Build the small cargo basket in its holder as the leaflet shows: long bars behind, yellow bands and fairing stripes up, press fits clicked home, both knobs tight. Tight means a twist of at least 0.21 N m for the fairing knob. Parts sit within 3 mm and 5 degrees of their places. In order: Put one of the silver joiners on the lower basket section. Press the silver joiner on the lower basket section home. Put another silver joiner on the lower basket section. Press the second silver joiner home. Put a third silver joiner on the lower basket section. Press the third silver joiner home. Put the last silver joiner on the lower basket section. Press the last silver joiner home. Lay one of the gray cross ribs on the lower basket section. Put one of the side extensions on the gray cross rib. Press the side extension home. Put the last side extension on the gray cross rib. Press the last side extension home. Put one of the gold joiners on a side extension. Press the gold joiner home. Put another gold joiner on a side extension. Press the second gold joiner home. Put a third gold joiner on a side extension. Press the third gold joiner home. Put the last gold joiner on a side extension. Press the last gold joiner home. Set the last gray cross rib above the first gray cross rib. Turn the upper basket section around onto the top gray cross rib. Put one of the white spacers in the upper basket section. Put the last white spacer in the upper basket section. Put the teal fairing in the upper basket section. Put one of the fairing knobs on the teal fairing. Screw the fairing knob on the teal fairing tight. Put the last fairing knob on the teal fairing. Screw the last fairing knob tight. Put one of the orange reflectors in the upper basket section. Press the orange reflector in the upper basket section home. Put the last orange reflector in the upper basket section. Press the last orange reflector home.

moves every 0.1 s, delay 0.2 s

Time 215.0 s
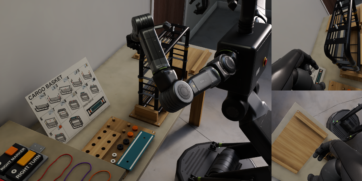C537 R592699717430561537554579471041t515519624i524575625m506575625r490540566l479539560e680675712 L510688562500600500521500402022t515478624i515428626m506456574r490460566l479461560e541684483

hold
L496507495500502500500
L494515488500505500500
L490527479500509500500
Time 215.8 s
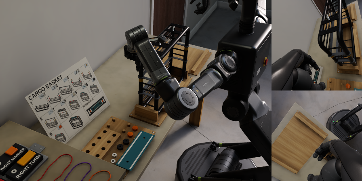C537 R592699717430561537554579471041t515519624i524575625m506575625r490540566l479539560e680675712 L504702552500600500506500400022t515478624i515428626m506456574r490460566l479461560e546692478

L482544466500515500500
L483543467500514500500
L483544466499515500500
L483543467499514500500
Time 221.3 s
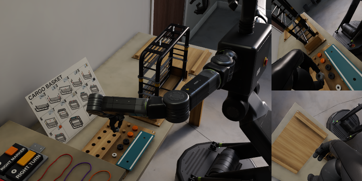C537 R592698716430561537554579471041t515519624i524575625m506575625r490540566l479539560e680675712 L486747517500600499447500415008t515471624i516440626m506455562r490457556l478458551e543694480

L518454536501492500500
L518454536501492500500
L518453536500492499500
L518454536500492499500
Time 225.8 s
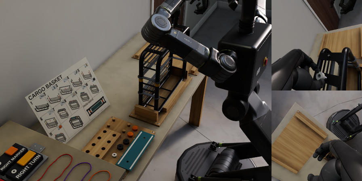C537 R592699717430561537554579471041t515519624i524575625m506575625r490540566l479539560e680675712 L555694649499600499520499402008t516471625i516440626m506455562r490457556l478458551e524655554

L500510499
hold
hold
Lt500489497
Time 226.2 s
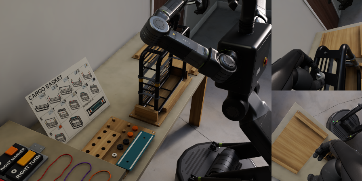C537 R592699717430561537554579471041t515519624i524575625m506575625r490540566l479539560e680675712 L554699649499600499520500402008t516471625i516440626m506455562r490457556l478458551e523657554

hold
Lt500494499i500505499
Lt501500500i500501500
Lt500501500i500499500
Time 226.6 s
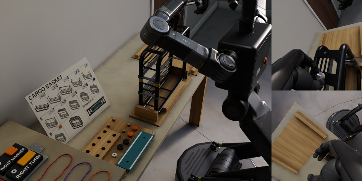C537 R592699717430561537554579471041t515519624i524575625m506575625r490540566l479539560e680675712 L554699649499600499520499402008t516471625i516440626m506455562r490457556l478458551e523657554

Lt500502500i500499500
Lt500502500i500498500
Lt500503500i500497500
Lt500507499i500491499m500501504r500502504l500501503
Li499490499
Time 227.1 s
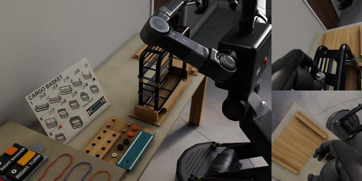C537 R592699717430561537554579471041t515519624i524575625m506575625r490540566l479539560e680675712 L554699649499600499520499402012t516473625i516438626m506455562r490457556l478458551e523657554

Lt499503500m500501508r500502507l501502506
Li499497500m500501507r500500504l501501503
L500494498m500500506r500500504l500500503
L500484498m500500503l500500502
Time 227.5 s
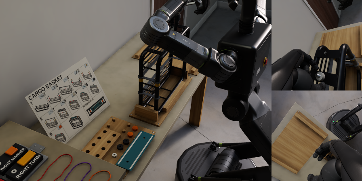C537 R592699717430561537554579471041t515519624i524575625m506575625r490540566l479539560e680675712 L554699649499600499520499402022t516479624i515428625m506456567r490459560l478460554e523657554

L497475492m500500502r500500502
L491470481500499500500r500500502
L483475466l501500501e499497466
L477486453r500501501e496505452
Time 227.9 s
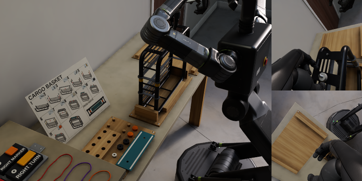C537 R592699717430561537554579471041t515519624i524575625m506575625r490540566l479539560e680675712 L554695648499600499520499402022t515479625i515427625m506457573r490459564l478460558e524655553

L474495447500499500500r500501501e496512447
L472499446l500501501e498517445
L472499446500499500500
L473499446
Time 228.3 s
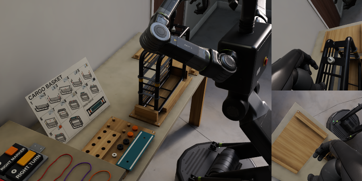C537 R592699717430561537554579471041t515519624i524575625m506575625r490540566l479539560e680675712 L544688629499600500522500402022t515479625i515427625m506457574r490460566l479460559e522659531

L473500446
L472500447
L472499447499499500500
L472499446e518521456
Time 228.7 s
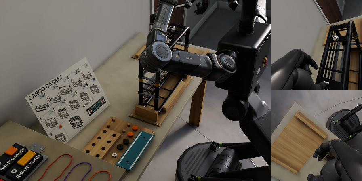C537 R592699717430561537554579471041t515519624i524575625m506575625r490540566l479539560e680675712 L533688608499600500522500403022t515479625i515427625m506457574r490460566l478461559e525669510

L473499447
L472499447500499500500
L473501448
L473505448
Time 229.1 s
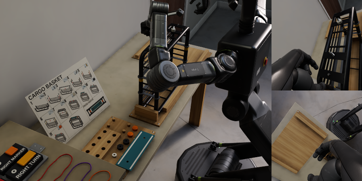C537 R592699717430561537554579471041t515519624i524575625m506575625r490540566l479539560e680675712 L522688587499600500523500403022t515479625i515427625m506457574r490460566l478461559e532678494

L473511449499499499500
L474519451
L476528456
L478535461500499500500
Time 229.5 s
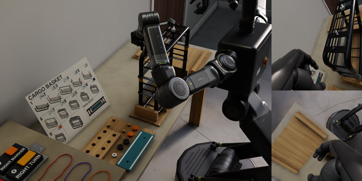C537 R592699717430561537554579471041t515519624i524575625m506575625r490540566l479539560e680675712 L512690569499600500524500403022t515479625i515427625m506457574r490460566l478461559e538685485

L480541464
L482544467
L482546469e523514485
L482546469499499500500e520513488
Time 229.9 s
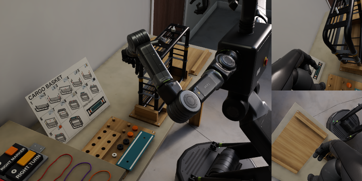C537 R592699717430561537554579471041t515519624i524575625m506575625r490540566l479539560e680675712 L502706551500600500526500403022t515479625i515427625m506457574r490460566l478461559e551694474

Re499502501 L482546470e518511490
L482546470500499501500e516508493
L483546470500499501500
L484547469500499500500
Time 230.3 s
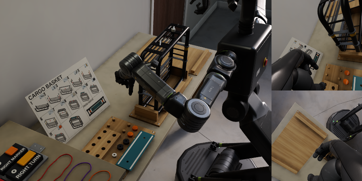C537 R592698717430561537554579471041t515519624i524575625m506575625r490540566l479539560e680675713 L495725539500600500526500404022t515479625i515427625m506457574r490460566l478461559e558698470

L482547469500499500500
L482547469
L483547470500499500500
L484548472
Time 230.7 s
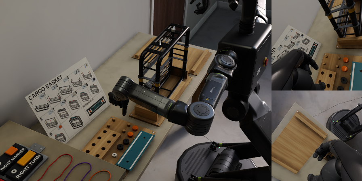C537 R592698716430561537554579471041t515519624i524575625m506575625r490540566l479539560e680676713 L488744526500600500528500404022t515479625i515427625m506457574r490460566l478461559e560699469

L486546476
L489542482
L493538488499499501500
L495535492
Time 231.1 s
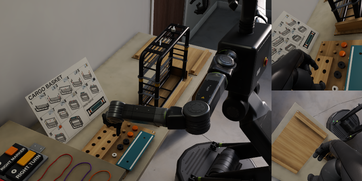C537 R592698716430561537554579471041t515519624i524575625m506575625r490540566l479539560e680676713 L482763515501600500528500404022t515479625i515427625m506457574r490460566l478461559e556698471

L497533495
L498532497
L499530499
L500528499
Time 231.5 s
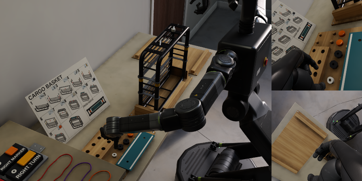C537 R592698716430561537554579471041t515519624i524575625m506575625r490540566l479539560e680676713 L480777512500600500529500404022t515479625i515427625m506457574r490460566l478461559e551697474

L500520500
hold
L500501501
hold
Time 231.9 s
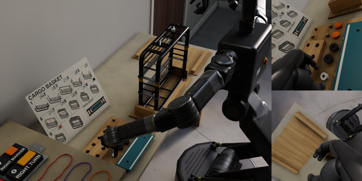C537 R592698716430561537554579471041t515519624i524575625m506575625r490540566l479539560e680676713 L480787512500600500529500404022t515479625i515427625m506457574r490460566l478461559e547697477

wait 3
L500499503
hold
hold
L501499501
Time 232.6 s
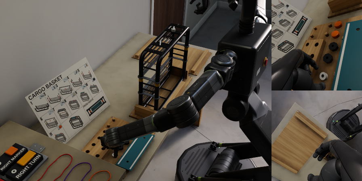C537 R592698716430561537554579471041t515519624i524575625m506575625r490540566l479539560e680676713 L479787512500600500529500404022t515479625i515427625m506457574r490460566l478461559e547697477

hold
hold
L500509500t500495500i500504500
L500518500t500494500i500505500
L500516500500500500500t500494500i500505500
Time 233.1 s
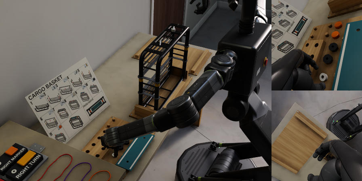C537 R592698716430561537554579471041t515519624i524575625m506575625r490540566l479539560e680676713 L480788512500600500529500404020t515478625i515428625m506457574r490460566l478461559e546697478

L500507500t500495500i500506500
Lt500495500i500506500
Lt499495500i500506500
Lt500495500i501506500
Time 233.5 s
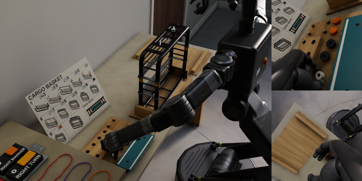C537 R592698716430561537554579471041t515519624i524575625m506575625r490540566l479539560e680676713 L480793512500600500529500404010t515471625i515435626m506457574r490460566l478461559e544698480

Lt500496499i501505499
Lt501492497i501509497m500500498r500500497l501499498
Lt501489496i501510496m500500497
Lm500500497r500500497l501499497
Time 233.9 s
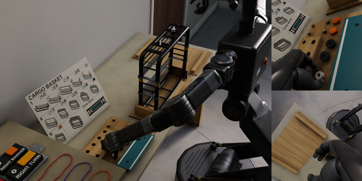C537 R592698716430561537554579471041t515519624i524575625m506575625r490540566l479539560e680676713 L480793512500600500529500404008t515470625i515437626m506457573r490460566l479461559e544698480

L500497500t502488497i502511497m500500497r500500497
L500488501t501490498i501510498m500500497r500500497l500500498
L500477501t501493499i501507499m500500497r500500497l500500498
L501463502t501494499i501506499m500500497l500500498
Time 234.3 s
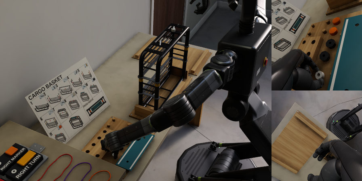C537 R592699716430561537554579471041t515519624i524575625m506575625r490540566l479539560e680676713 L480791512500600500529500404007t515469624i515437626m507456569r490460562l479460556e544698479

L502452502r500499499e522496484
Re501498499 L503446505r500498499e522494486
L505446509t501493498i501507498
L509447515500501499500t501492498i501508498l500499500
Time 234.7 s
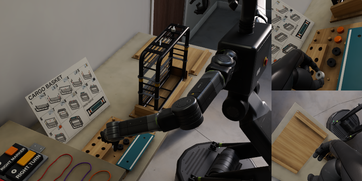C537 R592698716430561537554579471041t515519624i524575625m506575625r490540566l479539560e680675713 L480774513499600500529500404008t515469625i515437626m507456567r490459560l479460554e553696473

L511445521t501490497i501509497m500499499r500499499l500499499
L514446527i501510497m500499498r500499498l500499498
L517450529500501500500t501489497i501511497m500499498
L518450532t502488497m500500498r500499498
